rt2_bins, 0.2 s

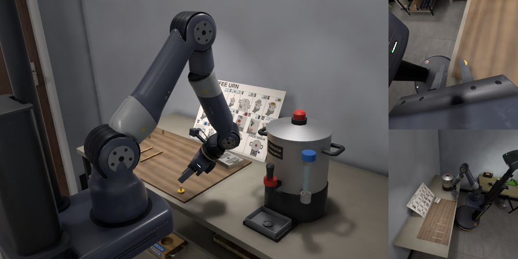R 346 69 872, -33 61 -72, 88 47 -1, 31. Base. Camera -324 -720 1460, 63 68 -38, 72 -70 -6

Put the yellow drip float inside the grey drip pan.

0 134 145 119 130 129 135 183 128 128 128
